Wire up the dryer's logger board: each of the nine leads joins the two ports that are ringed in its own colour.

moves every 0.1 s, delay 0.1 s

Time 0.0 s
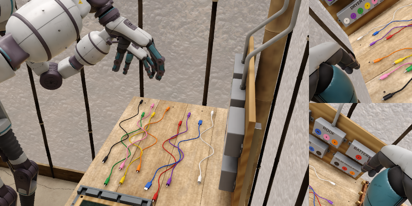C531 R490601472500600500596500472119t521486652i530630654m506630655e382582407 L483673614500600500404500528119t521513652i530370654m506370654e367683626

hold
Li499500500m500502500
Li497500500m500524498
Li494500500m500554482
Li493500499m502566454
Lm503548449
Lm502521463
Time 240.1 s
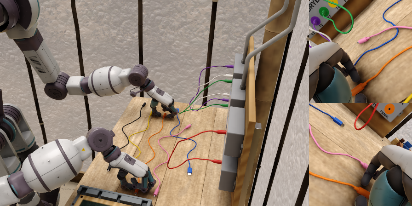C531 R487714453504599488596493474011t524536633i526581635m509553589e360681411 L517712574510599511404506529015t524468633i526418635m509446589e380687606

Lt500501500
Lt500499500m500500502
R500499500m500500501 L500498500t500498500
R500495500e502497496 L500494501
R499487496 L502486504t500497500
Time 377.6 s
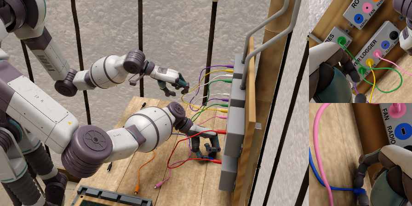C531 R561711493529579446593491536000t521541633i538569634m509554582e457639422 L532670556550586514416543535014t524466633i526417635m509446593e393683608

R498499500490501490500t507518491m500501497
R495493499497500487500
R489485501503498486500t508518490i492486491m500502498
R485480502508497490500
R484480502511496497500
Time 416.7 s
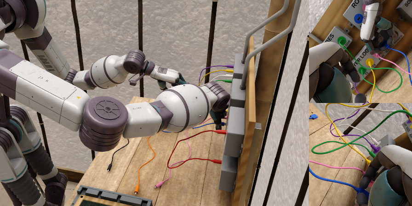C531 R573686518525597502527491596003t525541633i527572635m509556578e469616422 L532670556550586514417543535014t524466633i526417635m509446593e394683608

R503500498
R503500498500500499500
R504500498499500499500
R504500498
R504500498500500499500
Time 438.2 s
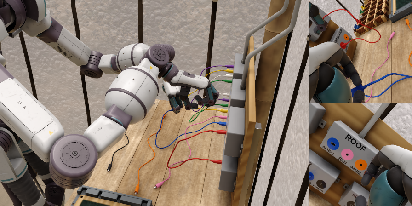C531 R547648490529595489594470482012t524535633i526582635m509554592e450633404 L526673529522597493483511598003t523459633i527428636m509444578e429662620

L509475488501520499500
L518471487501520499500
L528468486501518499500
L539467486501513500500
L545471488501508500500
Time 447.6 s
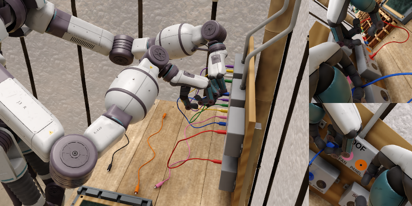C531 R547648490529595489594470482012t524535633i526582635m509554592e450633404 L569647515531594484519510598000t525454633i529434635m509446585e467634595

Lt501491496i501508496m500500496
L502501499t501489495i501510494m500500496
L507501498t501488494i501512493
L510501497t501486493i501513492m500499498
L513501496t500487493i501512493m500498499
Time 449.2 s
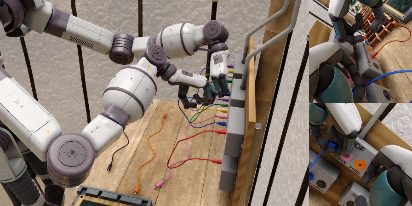C531 R546647490529595489593469482012t524535633i526582635m509554592e450633404 L571647514531594484520510597000t527454632i530435634m509445585e468632592

Lt498489496i500509496
L517504498
Lt500487496i502510496m500500499
L518504499
L518504500t500486495i502511495m500499498
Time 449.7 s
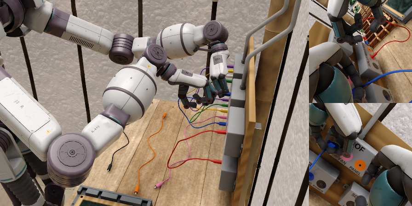C531 R546647490529595489593469482012t524535633i526582635m509554592e450633404 L571647514531594484520510597000t528454632i530435634m509445583e469632592

L516505500
Lt498486494i500512493
L516505500
Li501514493m500500499
Lt500485493
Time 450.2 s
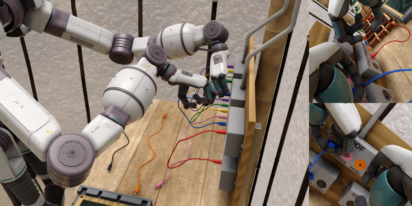C531 R545647490529595489593469482012t524535633i526582635m509554592e450633404 L570647514531594483521510597000t527453632i529434634m509444581e469632592

hold
Lt500484493i502515492m500500499
Rt500499500 L513503500t500486494i502513493
Rt500502499i500496499m500500499 L505501500t499496497i500502497m500501505
Rt500499500i500499500m500500501 L501501500t498507501i498490500m500502510
Rt500502499i500498499m499500500 L501501500t498511502i498486501m500501511
R497501497t500500501i500501501m500500501 L500498500t498512503i497485502
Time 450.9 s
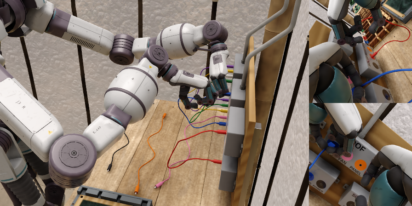C531 R547648490529595489594470482011t524536633i526580635m509554593e451633404 L570647514531594484520510597000t526456632i528430633m509446588e468633593

R488500491 L498493500i497487503m500499504
R477501481 L494487502t500502500i499495501
R465503472 L489482504i500501500
R457505465501501501500e468499461 L482478507t500499499
R455506463501503502500e465497460 L473475508
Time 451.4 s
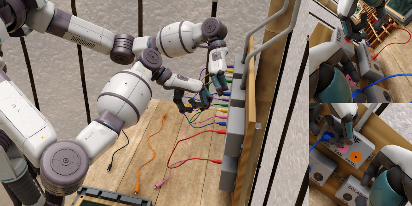C531 R537649482529595489594470482011t524536633i526580635m509554593e441634392 L567642515531594484519510598013t524465634i526418635m509446593e467633597

R456511462501506503500e466498465 L467481509500497501500i500501500
R458519463501509505500e468501472 L465491507499492501500
R465528466501513507500 L470502505499490501500
R476533471501516509500 L479504503499492501500
R483538476501518509500 L489502502500495501500
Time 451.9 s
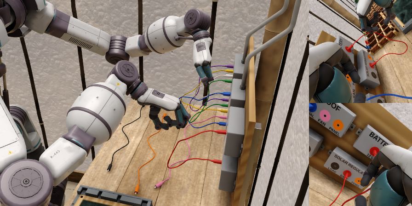C531 R516658464521597488592476468011t524536633i526580635m509554593e426636380 L552637519532594487509511599011t524464633i526419635m509446593e458640607

R486545479500519510500e493516508
R487550481499519510500e495518511
R488552483497519510500e496520514
R487555487496517509500e496522517
R488555491496516508500e497523520 L500500500
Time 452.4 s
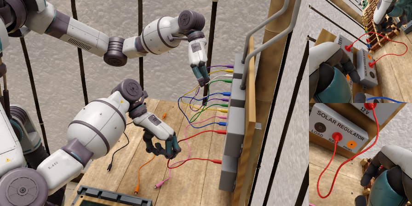C531 R508681454500599484580490441011t524536633i526580635m509554593e422645385 L550637519532594488506511599011t524464633i526419635m509446593e458641607

R493545499496512506500e501520520
R498528508497507504500
R502511511499503502500
hold
hold
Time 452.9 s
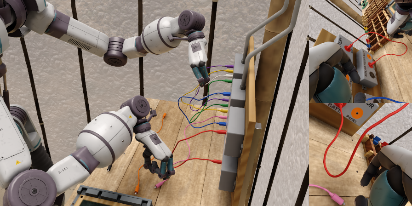C531 R505697455490598481571494430011t524536633i526580635m509554593e423651392 L550637519532594488506511599011t524464633i526419635m509446593e458641607

hold
hold
R500500500
Le498508489
L500500500e497515477
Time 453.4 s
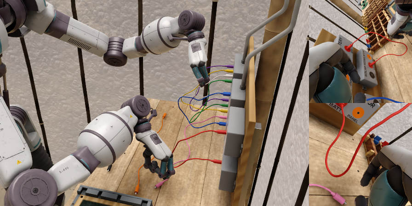C531 R505697455490598481571494430011t524536633i526580635m509554593e423651392 L550637519532594488506511599011t524464633i526419635m509446593e457642606

Le496519469
L500500498e497518468
R500500500 Le497517467
Le497515467
Le498510475
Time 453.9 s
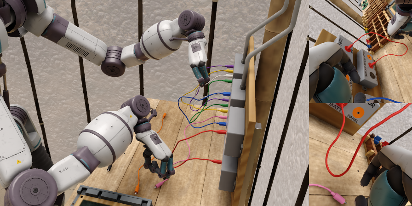C531 R505697455490598481571494430011t524536633i526580635m509554593e423651392 L550638519532594487506512599011t524464633i526419635m509446593e455651590

L500499500
hold
hold
hold
hold
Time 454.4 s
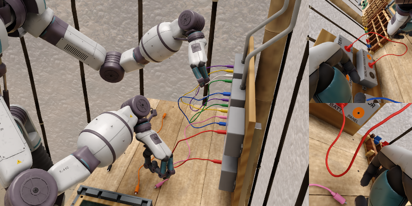C531 R505697455490598481571494430011t524536633i526580635m509554593e423651392 L550637519532594488506511599011t524464633i526419635m509445593e455652587

R503505497499500499500 L495505506500497500500
R504510494 L489510514500494501500
R501516498 L481519526500488502500
R497515504501500500500 L475523535499484501500
R496510506 L470528540499482501500e454534523
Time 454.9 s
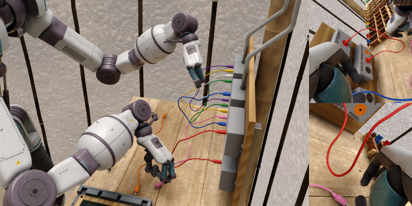C531 R506702455490598481571493430011t524536633i526580635m509554593e422653393 L544644528532595492491511599011t524464633i526419635m509445593e446660594

R498504503500500500500 L469529542500482502500e452533521
L470528540500482502500
R500501499 L470530540500481502500
L470530540500481502500
L470529541500481502500e449521514
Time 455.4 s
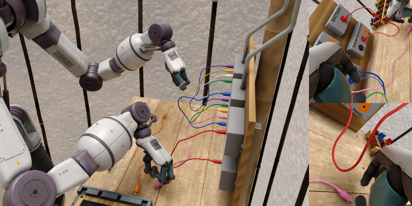C531 R505703455490598481571493430011t524536633i526580635m509554593e422653393 L529658549530595501460512591011t524464633i526419635m509445593e420674605

L470529541500482502500e448519510
L470529540500482502500e448518508
L471529540500481502500e448515508
L471530540500481503500e448514505
L471529541500481502500e449511502
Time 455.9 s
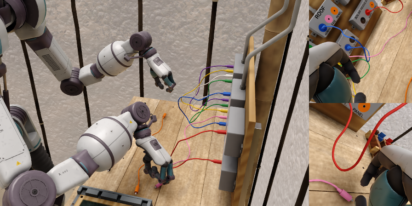C531 R505703455490598481571493430011t524536633i526580635m509554593e422653393 L514673570525596509432511573011t524464633i526419635m509445593e394683609

L470529540500482502500e449510499
L470530539501482502500e450509496
L472529539501482502500e453507493
L474529537501483502500e456505491
R500500500 L475530535500484502500e459504489
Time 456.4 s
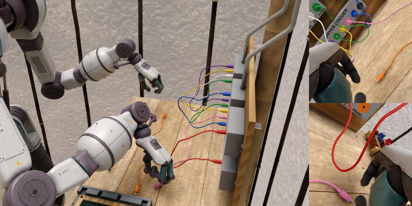C531 R505703455490598481571493430011t524536633i526580635m509554593e422653393 L499688591518597515413509548011t524464633i526419635m509445593e369687607

L477530531500486502500
L481529526500488501500
L489524516501492501500
L495518506
L500509501
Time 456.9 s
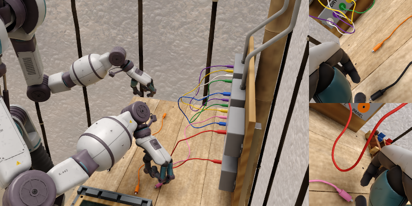C531 R505703455490598481571493430011t524536633i526580635m509554593e422653393 L492700602513598517406507532011t524464633i526419635m509445593e356688603

L500504500
hold
hold
hold
hold
hold
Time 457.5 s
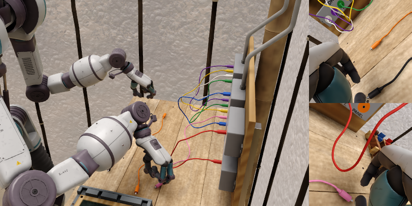C531 R505703455490598481571493430011t524536633i526580635m509554593e422653393 L492701602513598517406507532011t524464633i526419635m509445593e355688602

L501499500
hold
L500499500
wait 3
R503506503500502500500
R505512506500503500500
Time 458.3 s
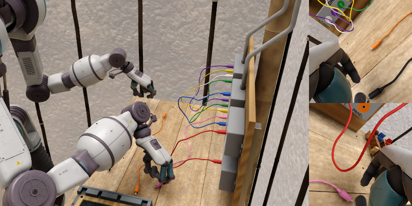C531 R505704455490598481570493429011t524536633i526580635m509554593e422654394 L492701602513598517406507532011t524464633i526419635m509445593e356688603

R507518509500504500500
R507519509500504500500
R505519507500503500500e504506512
R502516503
R501511501
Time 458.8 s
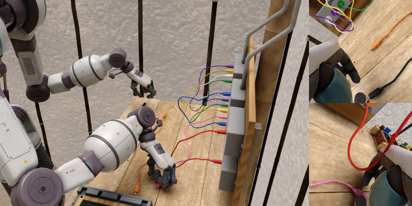C531 R508713459489598481566493425011t524536633i526580635m509554593e424657400 L492701602513598517406507532011t524464633i526419635m509445593e356688603

R500508501
hold
hold
hold
hold
Rt501501501i500498500
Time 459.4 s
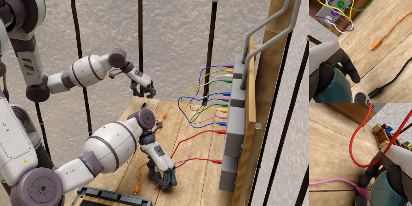C531 R508714459489598482566493425011t524536633i526580635m509554593e423658400 L491701602513598517406507532011t524464633i526419635m509445593e356688603

R500502499t500504500i500495500
hold
Ri501495500
Rt501502500i501495500
hold
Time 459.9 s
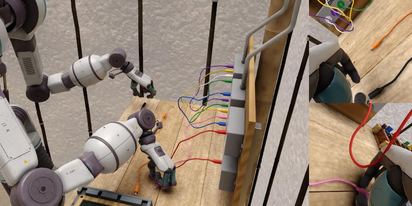C531 R508714459489598481566493425004t524540633i527575635m509554593e423658400 L492701602513598517406507532011t524464633i526419635m509445593e356688603

R500501501t500503501i500496501
R500501501499499501500i500496501
R500500500496495504500t500504500i500496500
R500500500493489507500t501501499i501498499
R500500501491486509500t501506497i501495497m500500497
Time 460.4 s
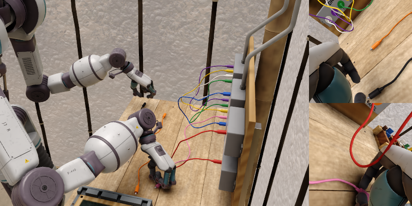C531 R508713459486596476571493430000t524543634i527571635m509554593e425657400 L492701602513598517406507532011t524464633i526419635m509445593e356688603

R500500501490485509500t502510494i502491494m500499496
R501499501489485508500t502511494i502490494
R501499500489485507500t501512495i502488495m500500496e514488499
R500499501489485507500t501508497i501492497m500500496
R500500500489486506500t500505498i500495498m500500496
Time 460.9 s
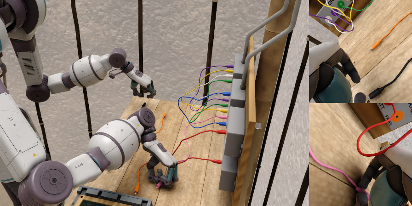C531 R508713458483587454588493453000t524544633i527570636m509554587e432651400 L492701602513598517406507532011t524464633i526419635m509445593e356688603

R500501501488486505500t501505498i501495497m500500496
R500501501488485505500m500500496
R500500501487485504500m500500496
R500500500487485504500
R500501501487486503500m500501497
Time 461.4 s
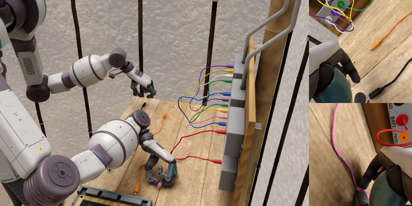C531 R509712457491574433597493478000t524543633i527571635m509554581e436648401 L492701602513598517406507532011t524464633i526419635m509445593e356688603

R499501501487486502500e508490499
R499502501487485501500
R500500500488486501500i501494497m500501499
R499498500493491501500
R499491500t501506497
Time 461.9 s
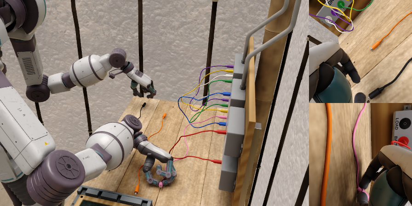C531 R509711457506559419600493502000t524543633i527571635m509555579e439644400 L492701602513598517406507532011t524464633i526419635m509445593e356688603

R500485499505499500500t501508497i501492496
R500480499511499500500t501505498i501494497
R500479498515499500500
R500482499515499501500t501506498e491487478
R500490499510500501500i501493497
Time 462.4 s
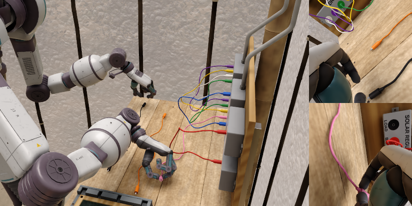C531 R509703457507572431600493503000t524543633i527571635m509555578e435639391 L492701602513598517406507532011t524464633i526419635m509445593e356688603

Rt501506497
Rt501508496i502492496
Rt501506497i501494497
R500499500
hold
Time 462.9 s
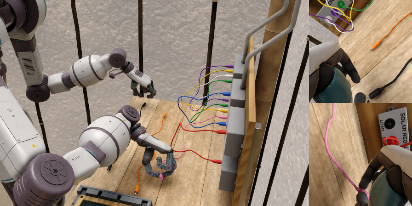C531 R509702458507574433600493502000t524543633i527570636m509555578e435638390 L492701602513598517406507532011t524464633i526419635m509445593e356688603

hold
hold
R491500502501498500500
R480498506502496500500
R467493516503492500500
R461486527504489501500e493499492
